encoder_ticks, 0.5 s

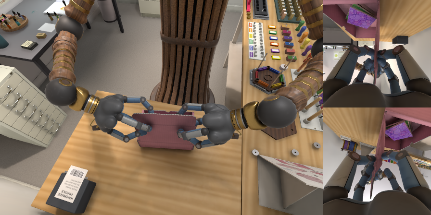R joints 54 48 -82 98 95 -72 -123, 641 -41 194, -7 81 -59, -90 20 39, 45, tips 0 -19 175, 30 0 180, 1 46 174, -27 0 175. L joints 68 50 -93 108 90 -62 -97, 625 85 191, 11 -80 -59, 65 51 -57, 24, tips 0 11 171, 19 -2 175, 0 -32 169, -12 0 166. Torso joints 432. Base. Camera 863 107 728, -50 -18 -85, -26 96 -5
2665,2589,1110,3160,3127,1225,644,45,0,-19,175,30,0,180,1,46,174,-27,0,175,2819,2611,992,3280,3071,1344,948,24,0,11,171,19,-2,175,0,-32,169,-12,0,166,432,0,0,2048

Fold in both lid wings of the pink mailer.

2670,2581,1112,3171,3115,1230,582,44,0,-18,175,27,0,178,0,46,174,-28,0,175,2820,2611,991,3281,3070,1345,949,9,0,5,167,13,3,172,0,-32,169,-11,1,166,431,0,0,2048
